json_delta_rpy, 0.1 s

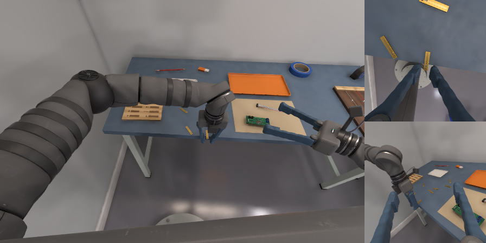R 393 -332 187, 69 70 -18, 69 -71 -14, 124. L 433 -140 8, 0 0 -100, -15 -99 0, 20. Camera 93 -6 617, 58 -5 -81, -8 -100 0

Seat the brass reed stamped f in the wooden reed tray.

{"left": {"position": {"x": 0.7, "y": 0.5, "z": 0.0}, "grip": 0.06}}
